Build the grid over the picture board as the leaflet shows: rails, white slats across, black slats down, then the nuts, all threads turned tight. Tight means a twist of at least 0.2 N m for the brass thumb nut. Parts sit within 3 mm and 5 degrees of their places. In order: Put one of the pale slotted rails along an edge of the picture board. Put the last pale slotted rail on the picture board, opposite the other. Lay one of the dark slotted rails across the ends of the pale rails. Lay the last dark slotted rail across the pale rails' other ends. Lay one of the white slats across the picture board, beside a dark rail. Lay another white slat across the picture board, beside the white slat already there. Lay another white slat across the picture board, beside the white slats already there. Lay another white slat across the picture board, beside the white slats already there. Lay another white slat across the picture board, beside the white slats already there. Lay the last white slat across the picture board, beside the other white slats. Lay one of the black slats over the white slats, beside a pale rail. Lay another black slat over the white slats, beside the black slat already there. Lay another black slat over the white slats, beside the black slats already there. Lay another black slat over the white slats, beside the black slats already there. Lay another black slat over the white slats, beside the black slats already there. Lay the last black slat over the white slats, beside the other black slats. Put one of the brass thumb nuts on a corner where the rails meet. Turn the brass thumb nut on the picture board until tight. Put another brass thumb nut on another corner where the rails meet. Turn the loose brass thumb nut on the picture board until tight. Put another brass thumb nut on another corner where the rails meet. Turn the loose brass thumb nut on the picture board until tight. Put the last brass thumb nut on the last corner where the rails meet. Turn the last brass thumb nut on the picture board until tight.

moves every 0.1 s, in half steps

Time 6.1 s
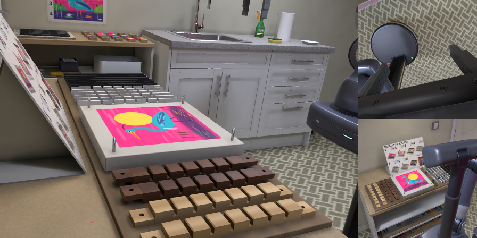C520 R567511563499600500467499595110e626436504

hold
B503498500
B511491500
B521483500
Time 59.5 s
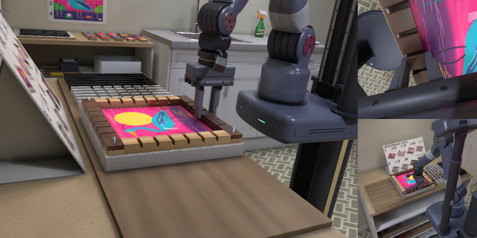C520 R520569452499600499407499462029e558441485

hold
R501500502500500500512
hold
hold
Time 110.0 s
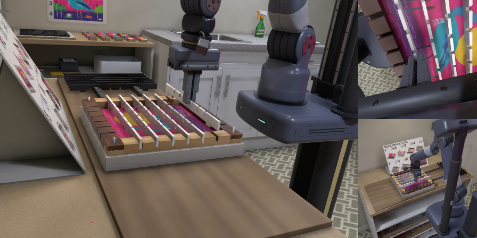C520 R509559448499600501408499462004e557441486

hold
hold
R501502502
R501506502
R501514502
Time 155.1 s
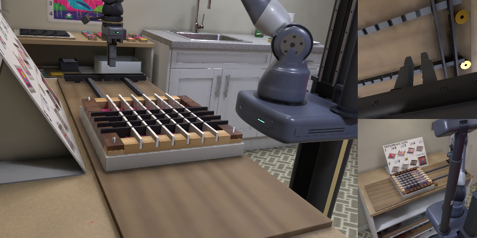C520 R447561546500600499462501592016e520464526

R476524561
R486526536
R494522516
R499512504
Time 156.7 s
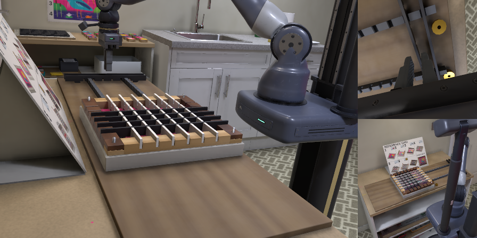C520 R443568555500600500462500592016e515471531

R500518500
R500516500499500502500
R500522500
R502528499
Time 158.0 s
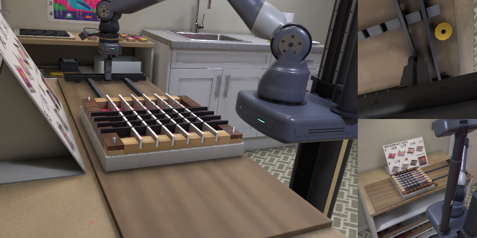C520 R443576555499600499462500592004e513474532

R501470498
R505440494
R512422476
R522420454
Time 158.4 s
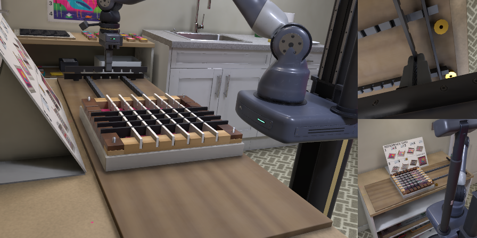C520 R444565553499600499462500592004e517469530

R533438428
R540470411
R542490402
R545496399
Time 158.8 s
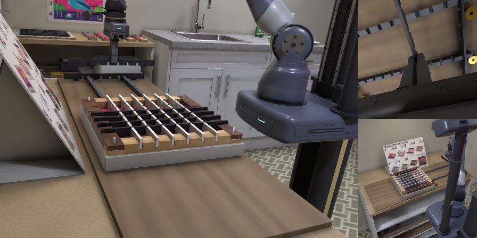C520 R451557534498600500462500592004e526457520

R544498402
R544498402499500498500
R543498400
R544498402500500500500
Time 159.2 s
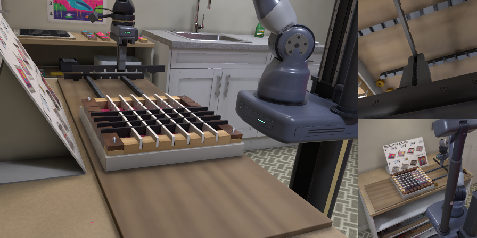C520 R461557512499600500462500592004e532451510

R544498402500500500500
R544500402
R544500402
R544498402
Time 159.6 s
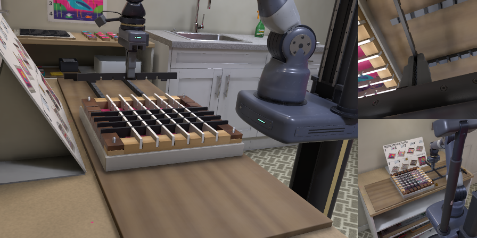C520 R470557489499600500462499592004e538448501

R542498402
R542500402
R542500404
R540502409499500498500
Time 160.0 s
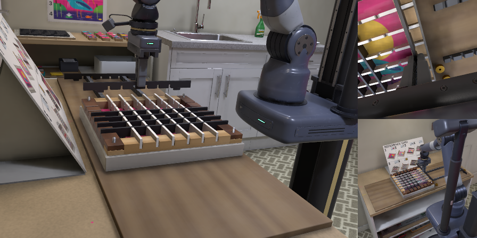C520 R479557467499600500462499592004e542447492

R533506421
R527510436
R519512459
R512514478
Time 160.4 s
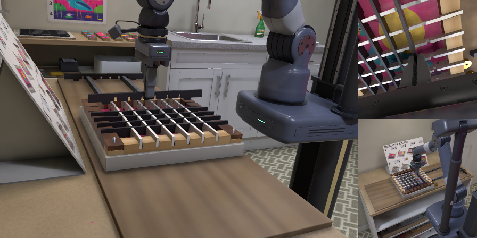C520 R485559452500600500462500592004e543448485

R506510492
hold
hold
hold
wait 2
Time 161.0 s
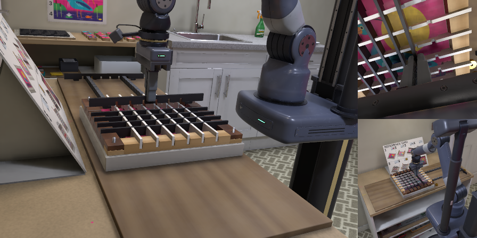C520 R486561451500600500462500592004e543448484

R499498504
hold
hold
hold
R500502500
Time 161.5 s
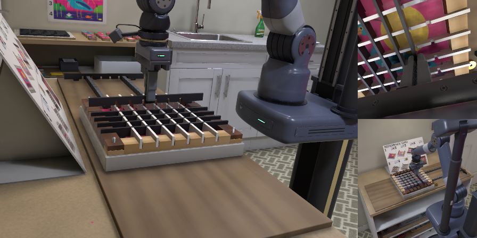C520 R486560451500600500462500592004e543448484

R498506501499500502500
R499514502
R501522504
R502526501
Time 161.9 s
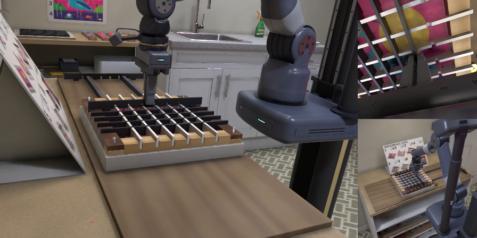C520 R485564451499600499462500592004e541449483

R502526501
R501516502
hold
hold
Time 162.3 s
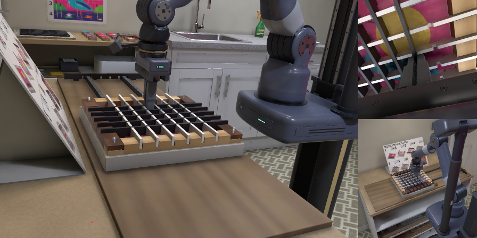C520 R485567451499600499462500592004e540451483

R501504502500500500512
hold
hold
hold
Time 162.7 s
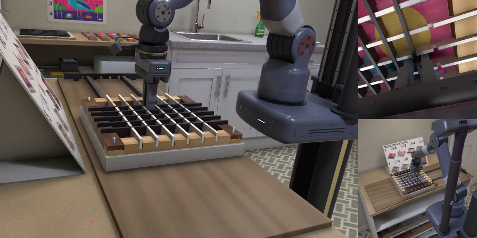C520 R485568451499600499462500592016e540451482

R500484506
R496462514
R486458537
R472474573
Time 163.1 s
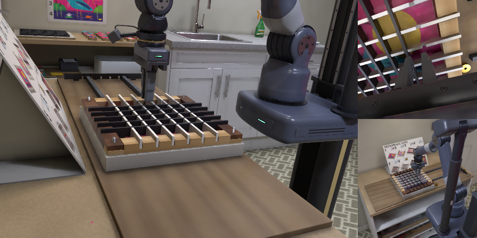C520 R483561457499600499462500592016e542448486

R462488597
R459496602
R459498602
R461500599
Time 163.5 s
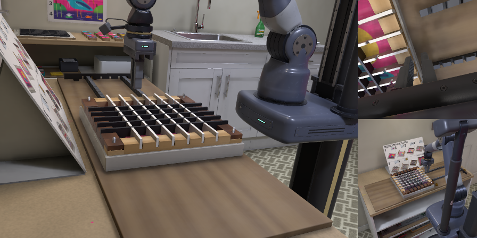C520 R474560480499600499462501592016e539448496

R459500602
R459498602502500499500
R459498602
R459500602
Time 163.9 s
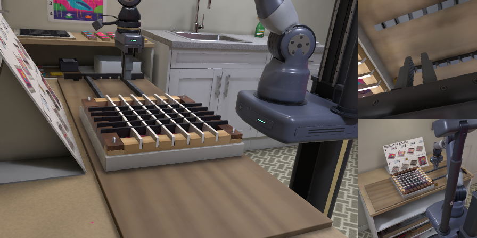C520 R464560503500600500462500592016e533450505

R459500602500500500500
R461500599
R459498600
R457498602
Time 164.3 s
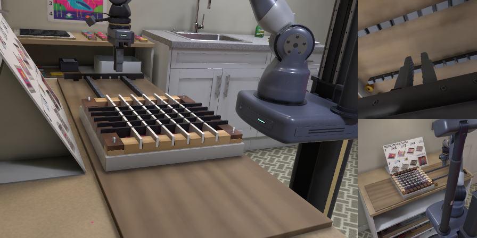C520 R455560525500600499462501592016e527455515

R459500602
R461500601
R461502599
R460506597
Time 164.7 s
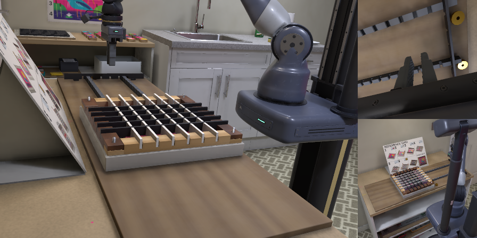C520 R446561548500600499462501592016e521463526

R465512587
R472520569
R481526547
R489526526
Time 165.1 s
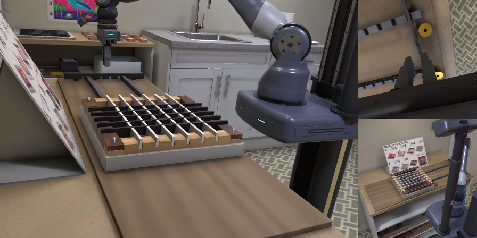C520 R441566561500600499462501592016e515474534

R498518509
R501508504
hold
R502498499
hold
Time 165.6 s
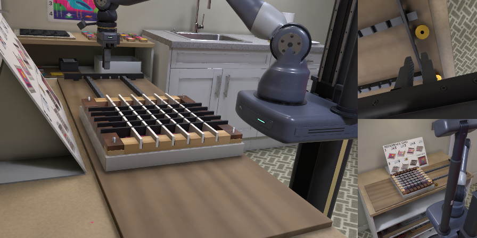C520 R440568562500600500462500592016e514476535

hold
hold
R503498497
hold
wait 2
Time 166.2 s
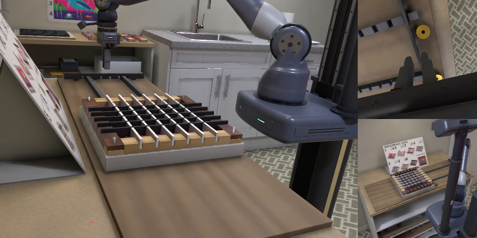C520 R440568562500600500462500592016e514475535

R502506499
R501512498
R501516498501500502500
R500518500
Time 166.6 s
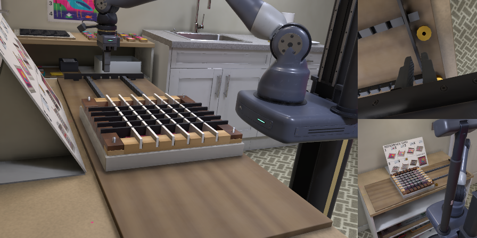C520 R440571562499600500462499592016e513476535

R500524500499500502500
R502528499
R502520499
R502508499
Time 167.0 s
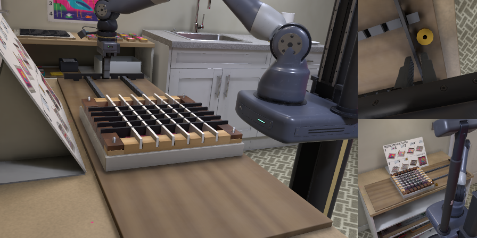C520 R440576562498600499462500592016e512478536

hold
hold
R502498499500500500484
hold
hold
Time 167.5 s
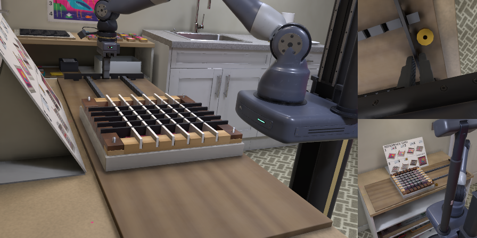C520 R440576562499600499462500592006e512478536

hold
hold
hold
R502470499
R505440494
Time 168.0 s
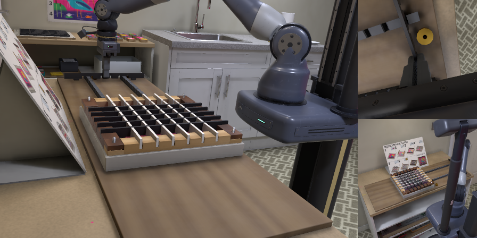C520 R440574562499600499462500592004e513477535

R512420478
R520418454
R531438428
R540470411
